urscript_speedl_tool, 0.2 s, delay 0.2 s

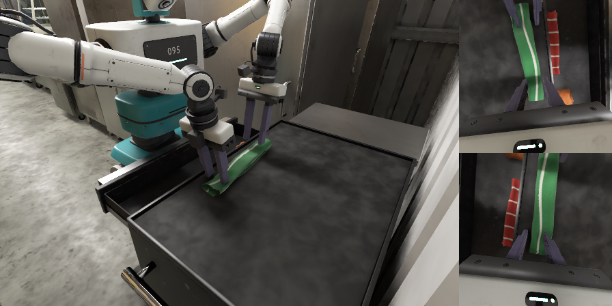R -33 403 539, 14 98 13, 78 -3 -62, 42. L 75 365 676, -11 98 -14, -79 0 62, 42. Base. Camera 1382, 0 53 85, 100 0 0

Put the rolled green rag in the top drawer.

speedl(in_tool([0.000, 0.000, 0.000, 0.00, 0.00, 0.00]), a=5) # right
rq_move(171) # right
speedl(in_tool([0.000, 0.000, 0.000, 0.00, 0.00, 0.00]), a=5) # left
rq_move(171) # left
set_base([0.000, 0.000, 0.00])
